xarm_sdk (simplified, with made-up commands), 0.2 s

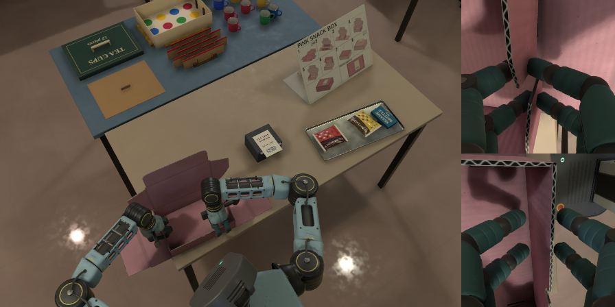R 393 -105 825, -23 1 -97, -97 3 23, 26, tips 18 -18 130, 19 24 131, -19 23 131, -19 -17 130. L 482 98 804, -1 -18 -98, 4 98 -18, 0, tips 18 -3 125, 19 -16 129, -19 -9 128, -19 4 125. Base. Camera -121 79 2224, 47 -22 -85, -46 -89 -2
right.set_servo_cartesian([392.8, -104.7, 825.4, 167.0, 0.2, -92.0])
right.set_gripper_position(197)
right.move_thumb(18.2, -18.0, 129.8)
right.move_index(18.6, 24.0, 130.7)
right.move_middle(-18.6, 23.3, 130.8)
right.move_ring(-18.6, -16.7, 129.7)
left.set_servo_cartesian([482.3, 98.3, 804.3, -169.8, 0.1, 177.5])
left.set_gripper_position(0)
left.move_thumb(18.5, -3.0, 124.6)
left.move_index(18.6, -16.0, 129.2)
left.move_middle(-18.6, -9.2, 127.8)
left.move_ring(-18.6, 4.5, 124.8)
base.move(0.0, 0.0, 0.0)

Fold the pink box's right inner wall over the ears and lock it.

right.set_servo_cartesian([391.8, -132.0, 872.3, 164.5, 2.2, -96.6])
right.set_gripper_position(165)
right.move_thumb(18.2, -18.9, 131.0)
right.move_index(18.6, 19.5, 131.1)
right.move_middle(-18.6, 18.9, 131.2)
right.move_ring(-18.6, -18.8, 131.1)
left.set_servo_cartesian([483.3, 98.6, 800.9, -170.1, -0.2, 177.6])
left.move_thumb(18.5, -15.4, 115.6)
left.move_index(18.6, -0.9, 123.4)
left.move_middle(-18.6, 5.7, 120.3)
left.move_ring(-18.6, -1.0, 123.0)
base.move(0.0, -0.1, 0.0)
